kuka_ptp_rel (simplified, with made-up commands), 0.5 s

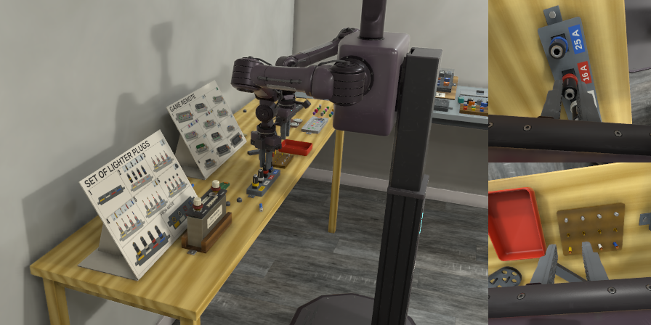R joints 86 66 -103 112 -75 -8 136, 409 -296 903, 1 0 -100, 2 100 0, 32. L joints 90 -2 -114 86 -66 1 69, 405 -61 865, 0 0 -100, -94 33 0, 18. Torso joints 778. Base. Camera -217 1651 1661, 35 -85 -40, -92 -39 1

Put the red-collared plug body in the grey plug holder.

L: PTP_REL {A1 -0.72, A2 -0.36, A3 -0.49, A4 -0.74, A5 0.41, A6 -0.39, A7 -0.30}
L: GRIP(12.7)
